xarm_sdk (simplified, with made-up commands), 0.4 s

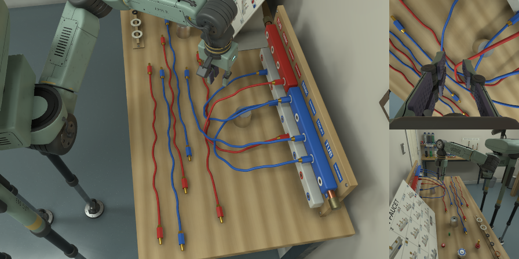R 683 92 164, 10 11 -99, 75 -66 1, 26. Base. Camera 516 -519 935, 8 51 -86, 99 -16 0
arm.set_servo_cartesian([682.9, 91.6, 164.2, 179.7, -8.8, 49.0])
arm.set_gripper_position(186)
base.move(0.0, 0.0, 0.0)

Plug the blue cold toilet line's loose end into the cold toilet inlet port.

arm.set_servo_cartesian([638.4, 188.7, 119.4, 180.8, -11.2, 71.7])
base.move(0.2, 0.0, 0.0)
